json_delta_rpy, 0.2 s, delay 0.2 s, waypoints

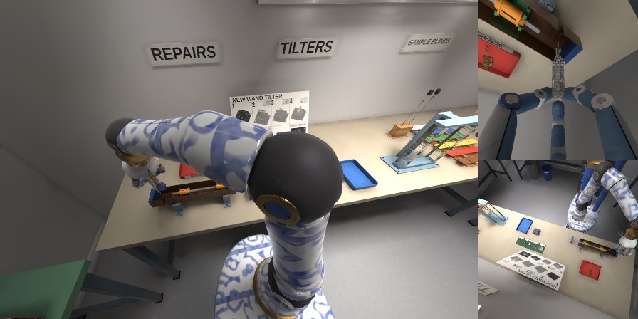R 411 373 1037, 37 28 -89, -17 96 23, 13, tips 0 -16 146, 13 8 146, -12 7 146. Base. Head -11 46. Camera 19 135 1460, 68 -14 -72, -20 -98 0

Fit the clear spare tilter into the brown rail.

{"arm": {"position": {"x": -1.0, "y": -23.0, "z": -4.7}, "rotation": {"roll": 0.2, "pitch": -0.4, "yaw": -30.7}, "grip": 0.00, "thumb": {"thumb_x": 0.0, "thumb_y": 11.9, "thumb_z": -6.0}, "index": {"index_x": -13.1, "index_y": -10.8, "index_z": -8.0}, "middle": {"middle_x": 14.8, "middle_y": -7.9, "middle_z": -9.1}}, "base": {"forward": -0.1, "left": -0.5, "turn_left": 0.0}, "head": {"pan": -0.2, "tilt": 0.0}}
